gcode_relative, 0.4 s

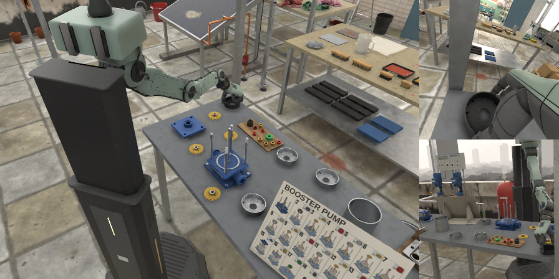R 845 -182 34, 21 15 -97, 48 -88 -3, 63, tips 19 1 149, 20 113 150, 8 52 82, -13 49 73. Base. Camera -666 -529 1049, 72 23 -65, 31 -95 0

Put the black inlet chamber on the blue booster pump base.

G91 G1 X0.1 Y0.0 Z2.5 A0.0 B0.0 C0.0 S48.4
M100 (middle) 0.0 1.1 -4.0
M100 (ring) 0.0 1.2 -2.8
